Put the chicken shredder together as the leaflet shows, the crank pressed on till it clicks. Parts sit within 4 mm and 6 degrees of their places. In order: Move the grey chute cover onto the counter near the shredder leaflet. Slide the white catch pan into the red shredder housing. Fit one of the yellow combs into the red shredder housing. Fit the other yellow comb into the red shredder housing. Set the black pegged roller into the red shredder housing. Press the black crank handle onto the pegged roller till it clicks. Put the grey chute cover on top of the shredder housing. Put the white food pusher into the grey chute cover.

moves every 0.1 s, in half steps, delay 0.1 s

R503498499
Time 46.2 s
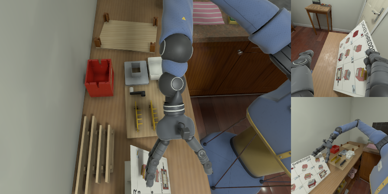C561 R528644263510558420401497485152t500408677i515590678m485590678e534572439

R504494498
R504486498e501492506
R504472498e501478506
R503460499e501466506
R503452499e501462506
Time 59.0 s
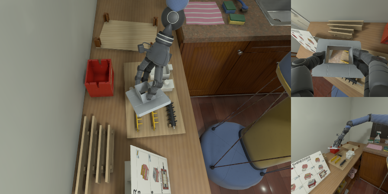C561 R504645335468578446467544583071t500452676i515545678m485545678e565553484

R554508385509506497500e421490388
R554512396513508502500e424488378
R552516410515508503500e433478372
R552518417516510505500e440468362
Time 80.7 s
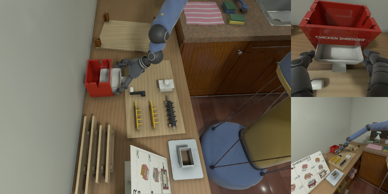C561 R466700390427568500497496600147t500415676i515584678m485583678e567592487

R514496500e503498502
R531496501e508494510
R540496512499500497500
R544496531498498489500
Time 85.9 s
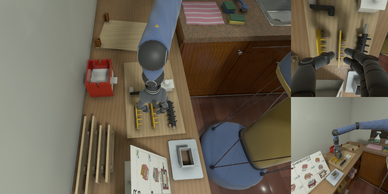C561 R512689338505600500599495509028t500473676i515524678m485524678e535582438

Re491316451
hold
hold
hold
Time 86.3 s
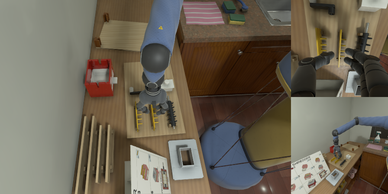C561 R512690337505600501599495510030t500473677i515526678m485525678e534561432

hold
hold
R504502501t500505500i500497500m500497500
R507508500i500496500m500496500
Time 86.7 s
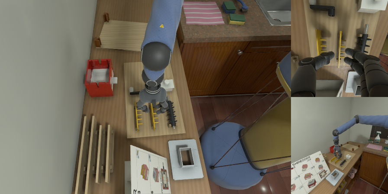C561 R512690338505600500599495509030t500473677i515526678m485525678e534559432

R506516502t500505500m500496500
R504522501t500505500i500496500m500496500
R503524502t500505500i500496500m500496500
R503524499t500505500i500496500m500496500
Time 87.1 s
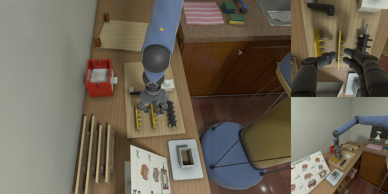C561 R513693338505600500599495510019t500479677i515522678m485521678e534561432

R501518498t500505500i500496500m500496500
R504514498t500505500i500496500m500496500
R504508498t500505500i500496500m500496500
Rt500505500i500496500m500496500
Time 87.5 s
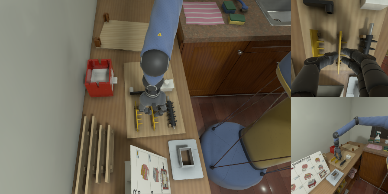C561 R513698339505600501599495510008t500486677i515517678m485516678e534564432

Rt500505500i500496500m500496500
Rt500500499i500496500m500501500
Rt500506497i500497498m500496498
Rt500517491i500489495m500487494
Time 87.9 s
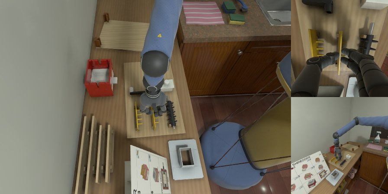C561 R513698338505600500599495510003t500488677i515513678m485514678e534565432

Rt500527485i500481491m500479491
R501498498t500529484i500479490m500477490
Ri500479490
Rt500527484
hold
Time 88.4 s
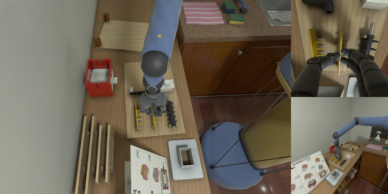C561 R513698338505600500599495510000t500492676i515513677m485513677e534565432

hold
R503476499
R500450500501504503500
R489418502498530506500
R473402508498558511500e517458535
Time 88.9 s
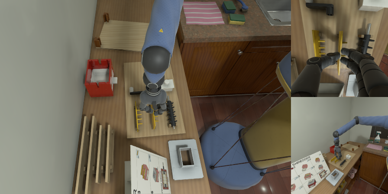C561 R512692339503600500600497507000t500492676i515513677m485513677e534562433

R451406520495582516500e521466545
R434422531492594519500e522482550
R433442544488600518500e525498560
R437454552485602519500e529500565
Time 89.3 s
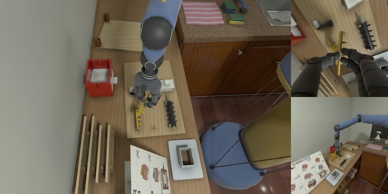C561 R501674344491600497586506449000t500492676i515513677m485512677e539555443

R444460556482602517500
R447462559481604514500
R446466560480606508500e523514549
R444470559479606503500e520510539
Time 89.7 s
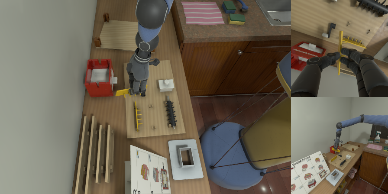C561 R488666356478597496527502404000t500492676i515513677m485512677e545556456

R442474560479606496500e514504526
R439476560479606491500e507484507
R435476563484604487500e501466491
R431476565485604486500e497450476
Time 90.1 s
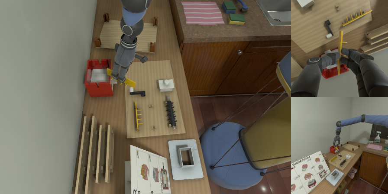C561 R475662370480598498452488413000t500492676i515513677m485512677e548555461

R426480569488602482500e491464470
R422486571489598483500e485472461
R429506564493586486500e480496461
R442522553496568492500e479520470
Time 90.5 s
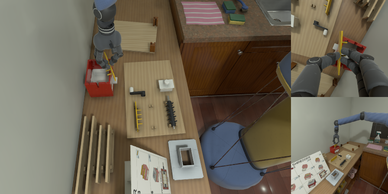C561 R460659384492600499406492468000t500492676i515513677m485512677e546547455

R467530531499540497500
R491528511502516501500
R502516497501504503500
R505506496
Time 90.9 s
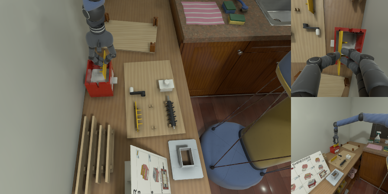C561 R453666390495600499400495493000t500492676i515513677m485512677e544550452

R504500498
hold
hold
hold
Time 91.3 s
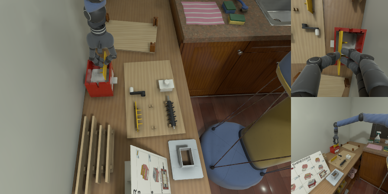C561 R453666390494600499400494493000t500492676i515513677m485512677e544551452

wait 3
R504496498
Rt500526485i500478490m500477489
hold
hold
R504498498502500501500
R506502494501500506500
R507506493502500508500
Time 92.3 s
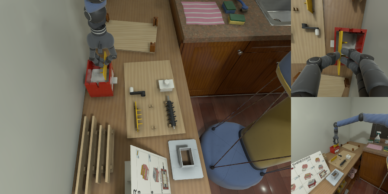C561 R453667390494600500400494493000t500491676i515512677m485512677e544551452

R509506494501500510500
R507506493
R505506496
R502508497
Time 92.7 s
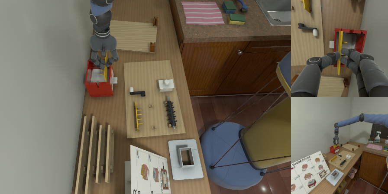C561 R454669389489599500401489493000t500491676i515512677m485512677e545552455

R501508498
R502508497
R504506498
R504508498
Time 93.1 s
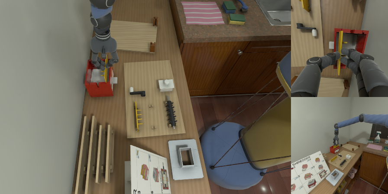C561 R454671389489599500401489493000t500491676i515512677m485512677e545554455

R503508499
R503510499
R504508498
R504508498
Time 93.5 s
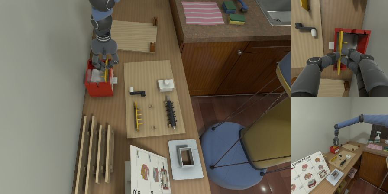C561 R454674389489599500401489493000t500491676i515512677m485512677e544555455

R502508497
R503508499
R503508499e496504492
R503504499e496504492
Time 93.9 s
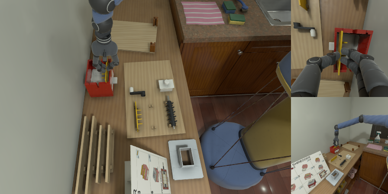C561 R454676389489599500401489493000t500492676i515512677m485512677e544557455

hold
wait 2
Rt500516492i500486494m500486494
R504494498t500503499i500497499m500497499
R504492498t500499500i500501500m500501500
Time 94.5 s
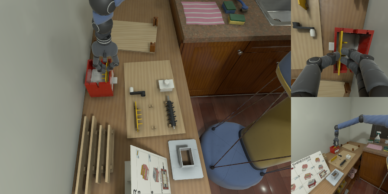C561 R454677389488599500401489493000t500491676i515513677m485513677e544556454

R503488499t500498500i500502500m500502500
R501474498t500497500i500503500m500503500
R502458497t500493500i500505500m500505500
R502452497t500492500i500505500
